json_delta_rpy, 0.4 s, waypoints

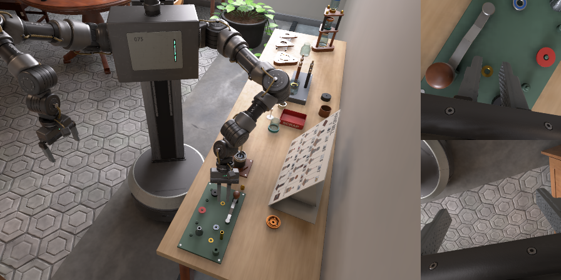R 458 -358 962, 0 0 -100, 83 -56 0, 110. L 620 220 772, 49 -8 -87, -16 -99 0, 24. Base. Camera 1272 42 1764, -70 12 -70, 14 99 3

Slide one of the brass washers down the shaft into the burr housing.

{"right": {"position": {"x": -0.2, "y": -0.1, "z": -0.3}}, "left": {"position": {"x": -0.4, "y": 0.4, "z": -29.8}, "rotation": {"roll": -0.1, "pitch": -0.1, "yaw": -0.1}}}
